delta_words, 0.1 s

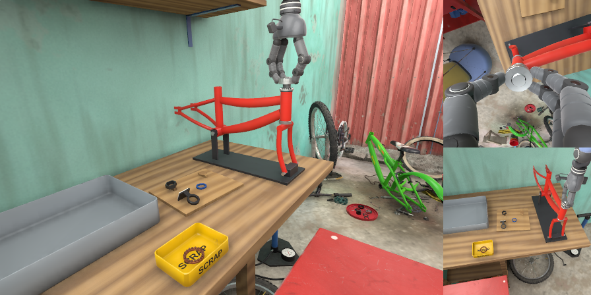R 208 48 828, 0 100 1, -51 0 86, 41, tips 0 -32 176, 15 32 177, -15 32 177. Base. Camera 1169, -1 32 95, 100 4 0

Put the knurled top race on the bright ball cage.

R right 1 down 5 close 15t500519494i500484496m500484496
